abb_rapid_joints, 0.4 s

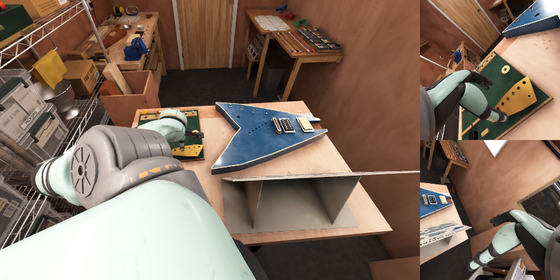R joints 147 41 -86 88 -103 109 -138, 337 37 574, 0 0 -100, 100 0 0, 81, tips 13 -10 103, 18 89 104, 3 90 105. L joints -44 40 26 139 50 -106 106, 158 513 86, 0 1 -100, -35 -94 0, 63, tips 12 -1 105, 20 -77 106, 6 -77 105. Torso joints 434. Base. Head 60 49. Camera 29 69 604, 33 57 -75, 87 -50 0
T_ROB_R: MoveAbsJ [147.0,41.3,-85.8,87.9,-102.6,108.8,-137.6], vmax, fine, tool0;
T_ROB_R: g_MoveTo 80.6;
T_ROB_R: Set_thumb [12.6,-10.4,103.3];
T_ROB_R: Set_index [17.8,89.0,104.3];
T_ROB_R: Set_middle [3.4,89.6,105.3];
T_ROB_L: MoveAbsJ [-43.9,40.4,26.0,139.0,50.0,-106.3,105.6], vmax, fine, tool0;
T_ROB_L: g_MoveTo 63.0;
T_ROB_L: Set_thumb [12.2,-1.3,104.7];
T_ROB_L: Set_index [20.0,-77.2,105.6];
T_ROB_L: Set_middle [5.7,-76.6,105.1];
Set_torso [434.3];
Set_base [0.0,0.0,0.0];
Set_head [60.3,48.7];

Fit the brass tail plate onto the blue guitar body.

T_ROB_R: MoveAbsJ [147.0,41.3,-85.8,88.0,-102.6,108.8,-137.6], vmax, fine, tool0;
T_ROB_R: Set_thumb [12.6,-10.3,103.3];
T_ROB_L: MoveAbsJ [-44.9,38.0,22.9,137.2,44.0,-101.7,104.3], vmax, fine, tool0;
T_ROB_L: g_MoveTo 62.9;
T_ROB_L: Set_thumb [12.3,-1.4,104.7];
T_ROB_L: Set_index [20.0,-77.4,105.5];
T_ROB_L: Set_middle [5.7,-76.8,105.1];
Set_head [60.1,48.6];
